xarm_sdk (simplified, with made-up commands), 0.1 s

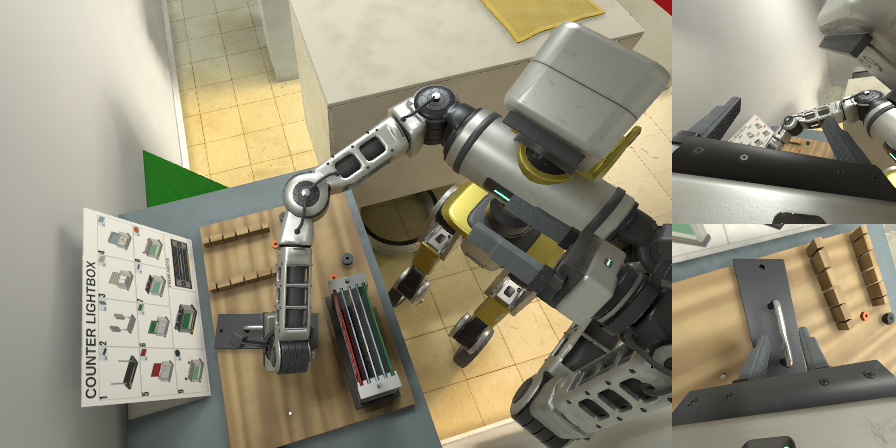R 547 -239 913, -3 -57 -82, -64 -62 46, 40. L 298 18 1430, 0 -100 -6, -84 3 -53, 110. Base. Camera 576 43 1845, -31 -34 -89, -69 72 -3
right.set_servo_cartesian([547.0, -239.5, 912.5, 150.9, -20.5, -34.8])
right.set_gripper_position(306)
left.set_servo_cartesian([297.7, 18.5, 1430.3, -96.5, -57.5, -174.4])
left.set_gripper_position(850)
base.move(0.0, 0.0, 0.0)

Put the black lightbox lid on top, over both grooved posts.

right.set_servo_cartesian([546.7, -250.3, 896.5, 150.9, -20.5, -34.8])
left.set_servo_cartesian([297.7, 18.4, 1430.3, -96.5, -57.5, -174.4])
